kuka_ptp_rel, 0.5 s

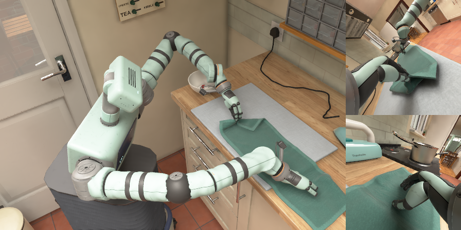R joints 115 28 -90 48 -134 60 -91, 811 -28 16, 38 40 -83, 81 -58 9, 39, tips 13 13 104, 18 65 105, 3 65 105. L joints 123 103 -101 124 110 -26 9, 539 224 52, 28 -25 -93, -69 62 -37, 0, tips 14 -37 105, 18 -47 106, 4 -44 106. Torso joints 117. Camera 639 -730 960, -27 69 -68, 96 27 -10

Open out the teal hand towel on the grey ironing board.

R: PTP_REL {A1 -0.41, A2 -0.45, A3 0.47, A4 -2.29, A5 1.07, A6 -1.00, A7 -1.79}
R: GRIP(39.2)
L: PTP_REL {A1 -1.32, A2 -1.00, A3 -0.56, A4 0.07, A5 -3.36, A6 2.06, A7 1.46}
